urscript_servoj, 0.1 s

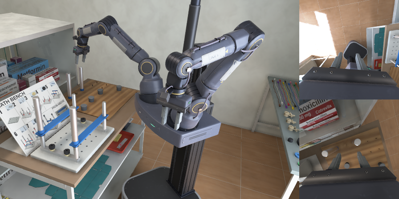R joints 44 41 -43 58 26 57 -14, 297 -771 991, 9 -22 -97, -91 -40 0, 52. L joints -15 -12 -22 113 -25 77 25, 296 337 1139, 0 0 -100, 43 -90 0, 42. Torso joints 576. Base. Camera 765 898 1618, -48 -74 -47, -86 51 8
servoj([0.7705, 0.7109, -0.7524, 1.0113, 0.4566, 0.9918, -0.2494]) # right
rq_move(135) # right
servoj([-0.2594, -0.2153, -0.3787, 1.9725, -0.4397, 1.3479, 0.4297]) # left
rq_move(158) # left
set_torso([0.576])
set_base([0.000, 0.000, 0.0000])

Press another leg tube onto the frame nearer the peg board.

servoj([0.8648, 0.7840, -0.7365, 0.8719, 0.4909, 1.0402, -0.2128]) # right
servoj([-0.2593, -0.2150, -0.3784, 1.9728, -0.4406, 1.3479, 0.4305]) # left
set_base([0.000, 0.000, 0.0003])
